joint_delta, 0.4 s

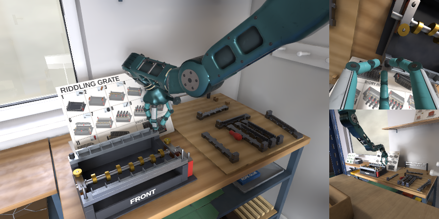R joints -35 41 50 -37 -107 -72, 516 225 123, 0 0 -100, -18 98 0, 26, tips 0 -21 151, 20 11 151, -18 11 151. Torso joints 780. Base. Camera -205 324 562, 87 -15 -46, -18 -98 -1

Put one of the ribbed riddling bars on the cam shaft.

R586394724464472342520t500489501i508505501m491505501 B500500500
